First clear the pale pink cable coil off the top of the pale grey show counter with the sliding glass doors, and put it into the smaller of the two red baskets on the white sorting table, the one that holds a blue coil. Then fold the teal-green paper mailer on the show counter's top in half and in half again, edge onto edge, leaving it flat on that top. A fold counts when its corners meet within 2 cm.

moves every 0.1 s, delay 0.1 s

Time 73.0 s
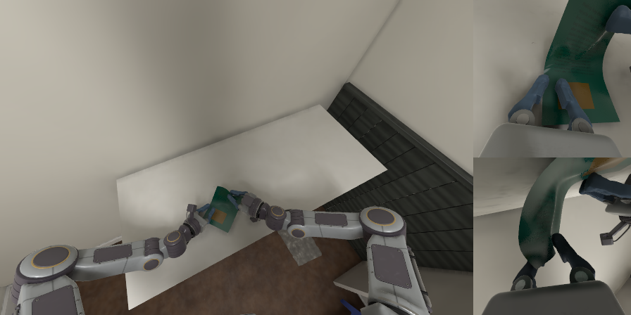C561 R493649293416524549450503413001e593609260 L474667284546552572584500446011e399603234 E494560

hold
hold
hold
hold
hold
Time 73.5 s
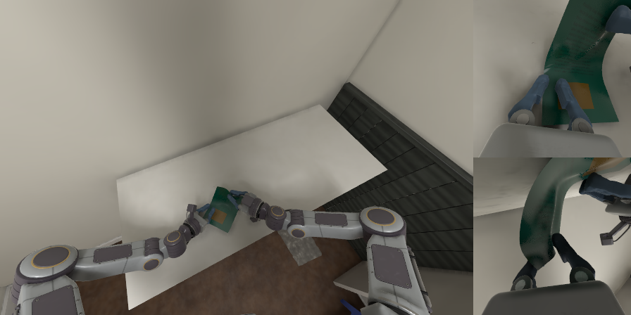C561 R493649293416524549450503413001e593609260 L474667284546552572584500446011e399603234 E494560

hold
hold
hold
hold
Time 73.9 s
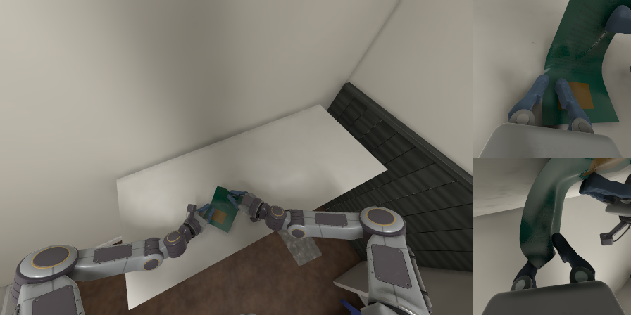C561 R493649293416524549450503413001e593609260 L474667284546552572584500446011e399603234 E494560

hold
hold
hold
hold
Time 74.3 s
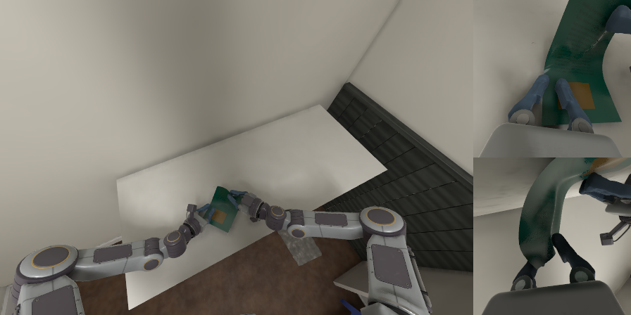C561 R493649293416524549450503413001e593609260 L474667284546552572584500446011e399603234 E494560

hold
hold
hold
hold
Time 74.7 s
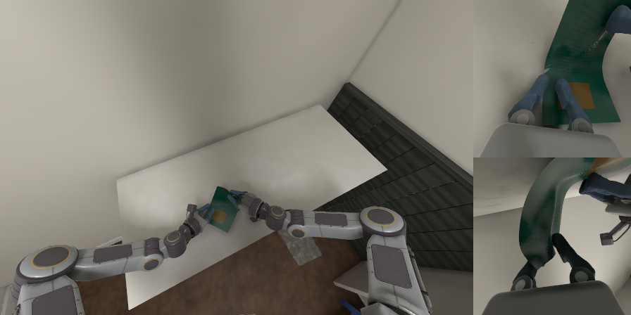C561 R493649293416524549451503413001e593609260 L474667284546552572584500446011e399603234 E494560

R495500494499496500500
R490499487499492501500
R485499481500488500500
R484500478502486499500
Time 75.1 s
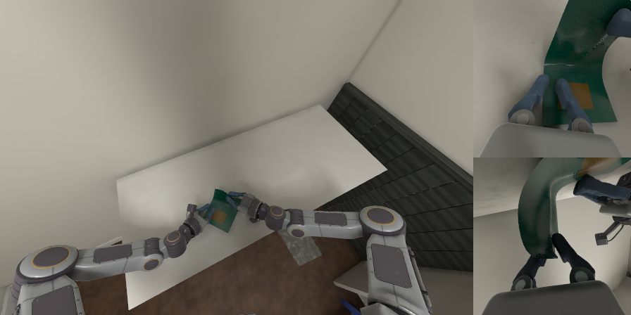C561 R491649290413524542457503410001e592608261 L474667284546552572584500446011e399603234 E494560

R485501478506486496500e495498504
R487503479510487494500
R490503482511490493500
R493503486511492494500
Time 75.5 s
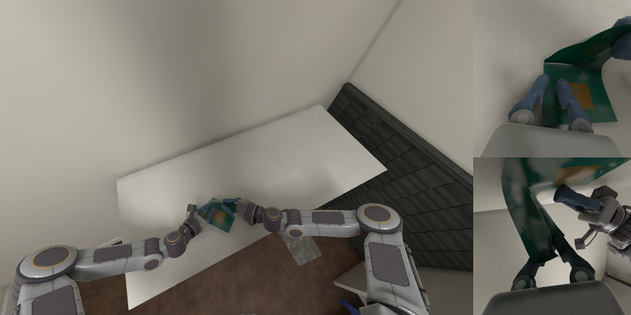C561 R486649283409526532470512405001e591607262 L474667284546552572584500446011e399603234 E494560

R496502492
R498502496
hold
hold
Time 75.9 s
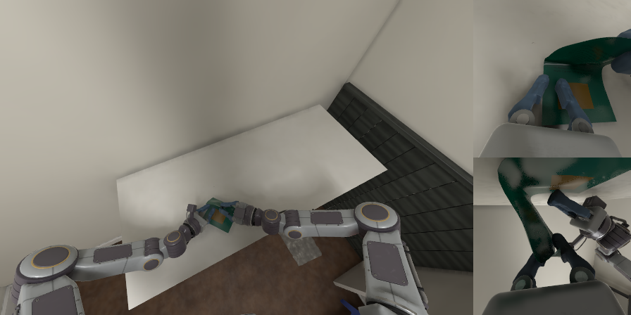C561 R485650280408527529476520405001e590607263 L474667284546552572584500446011e399603234 E494560

hold
R498501497504498498500
R497502495508496495500
R497503493512495492500
R497504493514495491500
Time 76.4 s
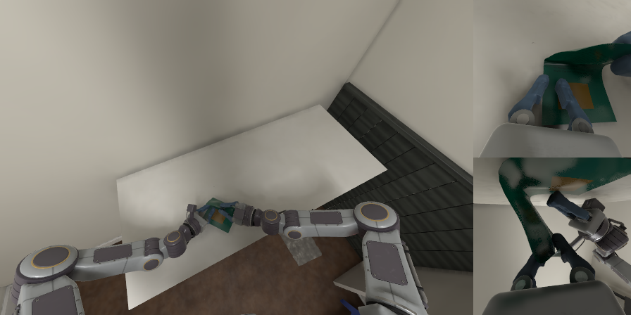C561 R485650280409529528479526406001e589606263 L474667284546552572584500446011e399603234 E494560

R497505493515496490500
R497505494516496490500
R497504495517497490500
R498504495517497490500
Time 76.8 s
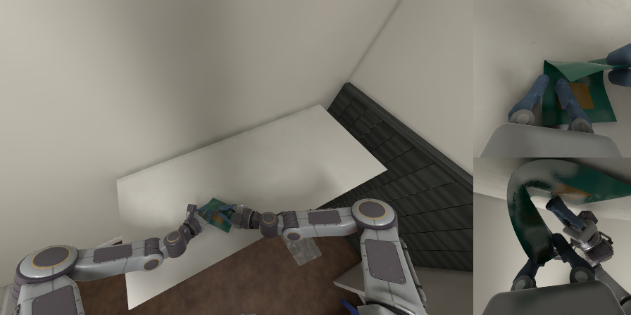C561 R484652278410533529487543411001e587605264 L474667284546552572584500446011e399603235 E494560

R498503496517498490500
R498504497517498489500
R498504497517498489500
R498504496517498490500
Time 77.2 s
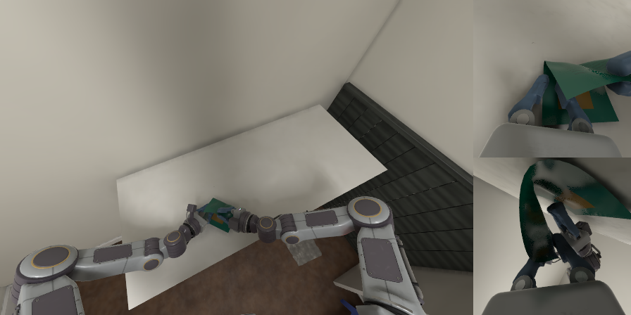C561 R483653276414538534496561421001e585605266 L474667284546552572584500446011e399603235 E494560

R499503497517499490500
R499503497517499490500
R499503497517499490500
R499503497517499490500e491509500
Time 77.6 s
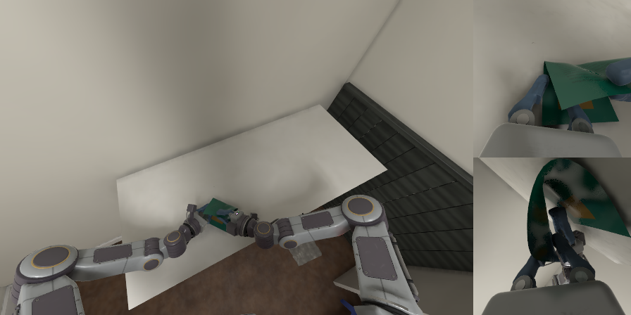C561 R483654276418540540506576436001e582605267 L474667284546552572584500446011e399603234 E494560

R499503497518499489500
R499503497520500488500
R499504497520500488500
R499503498520500489500
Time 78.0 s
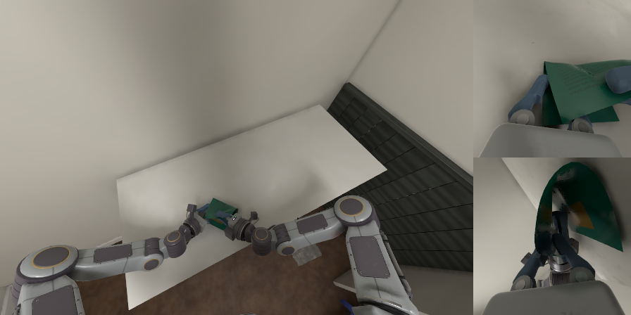C561 R483655275423540550518588457001e577609267 L474667284546552572584500446011e399603235 E494560

R499503498517499490500
R499502498513499493500
R499502499508499495500 L498501498499496501500
R500501499504500498500 L497499495499492501500
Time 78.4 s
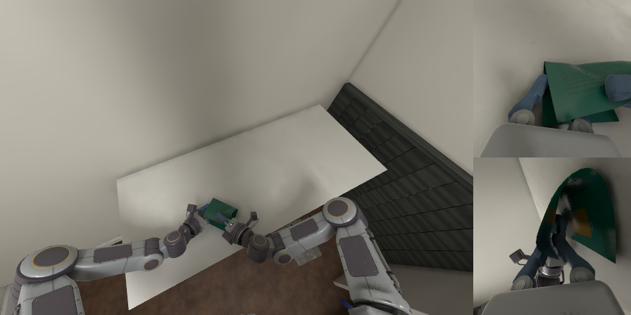C561 R482656274426538556528592473001e573612267 L474667284546552572584500446011e399603235 E494560

L496496487500489500500
L495494481500488500500
L494500478500491500500
L494507480
